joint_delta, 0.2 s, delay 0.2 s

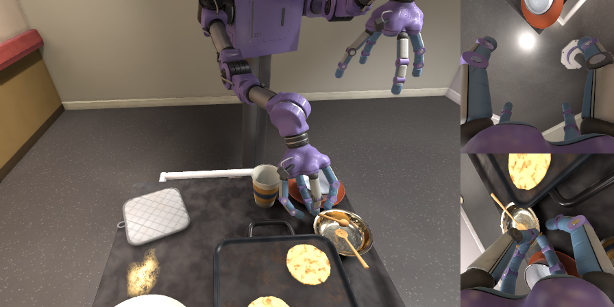R joints 59 3 42 31 -83 -148, 911 -270 71, 52 8 -85, -85 20 -50, 1, tips 0 -8 179, 38 0 179, 0 12 179, -38 0 179. L joints 91 -19 27 106 164 -166, 738 16 348, 0 0 -100, -37 -93 0, 195, tips 0 110 179, 110 0 179, 0 -110 179, -110 0 179. Camera 1292 -652 644, -74 28 -61, 36 93 -2

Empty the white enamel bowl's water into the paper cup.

R513500523516455521554t500471500i515500500m500526500r485500500 L501500498504496504500
